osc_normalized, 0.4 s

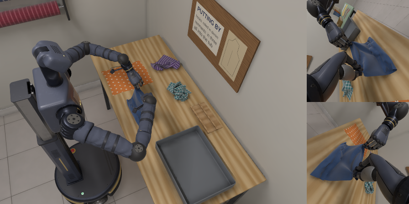R 526 -53 143, 29 4 -96, -9 100 2, 0, tips 15 40 126, 22 50 126, 4 47 125, -12 47 122, -28 49 109. L 511 121 142, 28 2 -96, -9 100 0, 0, tips 14 -40 125, 23 -48 125, 7 -49 126, -12 -47 122, -28 -49 109. Base. Camera 181 -938 1414, 24 56 -79, 92 -38 1

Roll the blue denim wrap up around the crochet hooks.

[-0.266, -0.035, 0.019, 0.004, -0.107, 0.002, 1.00, 0.000, 0.000, 0.000, 0.000, 0.000, 0.000, 0.000, 0.000, 0.000, 0.000, 0.000, 0.000, 0.000, 0.000, 0.000, -0.269, -0.031, 0.019, 0.005, -0.114, -0.010, 0.99, 0.000, 0.000, 0.000, 0.000, 0.000, 0.000, 0.000, 0.000, 0.000, 0.000, 0.000, 0.000, 0.000, 0.000, 0.000, 0.000, 0.000, 0.000]
